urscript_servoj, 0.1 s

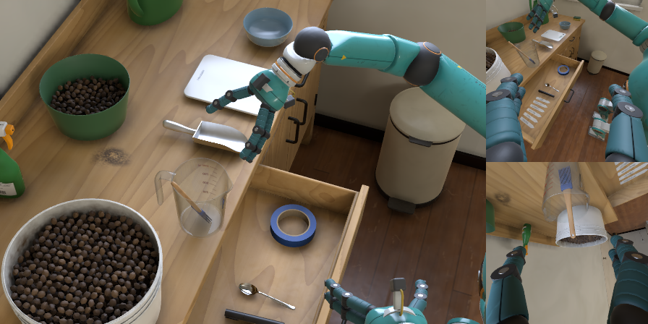R joints 124 56 -54 73 -86 64 86, 723 -48 410, 50 59 -63, -77 64 0, 126, tips 0 -74 146, 12 73 147, -12 74 146. L joints 34 88 61 119 -46 84 -98, 361 258 479, 38 -78 -50, -91 -42 -2, 126, tips 0 75 145, 12 -74 147, -12 -74 147. Torso joints 281. Camera 367 945 1540, 20 -62 -76, -94 -34 2
servoj([2.1618, 0.9778, -0.9400, 1.2727, -1.5061, 1.1236, 1.5051]) # right
rq_move(0) # right
set_thumb([0.000, -0.074, 0.146]) # right
set_index([0.012, 0.073, 0.147]) # right
set_middle([-0.012, 0.074, 0.146]) # right
servoj([0.6007, 1.5282, 1.0624, 2.0833, -0.8048, 1.4611, -1.7114]) # left
rq_move(0) # left
set_thumb([0.000, 0.075, 0.145]) # left
set_index([0.012, -0.074, 0.147]) # left
set_middle([-0.012, -0.074, 0.147]) # left
set_torso([0.281])

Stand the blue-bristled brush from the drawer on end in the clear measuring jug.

servoj([2.1684, 0.9835, -0.9389, 1.2726, -1.4979, 1.1417, 1.5000]) # right
set_thumb([0.000, -0.075, 0.146]) # right
set_middle([-0.012, 0.073, 0.146]) # right
